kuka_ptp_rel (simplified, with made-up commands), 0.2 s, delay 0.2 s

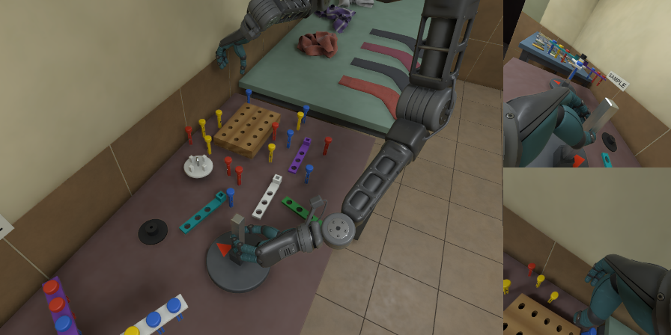R joints -30 12 -28 135 -41 -97 77, 282 -209 248, 0 0 -100, 57 -82 0, 60, tips 15 9 124, 21 84 125, 4 84 125, -12 85 122. L joints -6 13 14 68 109 -40 -32, 508 322 145, 45 -82 -35, -88 -47 -1, 17, tips 15 -31 124, 23 -63 125, 6 -63 125, -11 -43 55. Torso joints 571. Base. Camera 668 667 797, -32 -59 -74, -89 46 2

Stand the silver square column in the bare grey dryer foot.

R: PTP_REL {A1 -0.01, A2 0.04, A3 0.08, A4 0.03, A5 0.05, A6 0.01, A7 -0.03}
L: PTP_REL {A1 0.76, A2 -0.41, A3 0.35, A4 -1.70, A5 0.33, A6 -0.54, A7 -1.44}
L: GRIP(2.2)
L: SET_thumb({thumb_x -1.4, thumb_y 10.2, thumb_z 3.0})
L: SET_index({index_x 1.0, index_y -5.5, index_z 1.5})
L: SET_middle({middle_x -0.5, middle_y -4.6, middle_z 2.1})
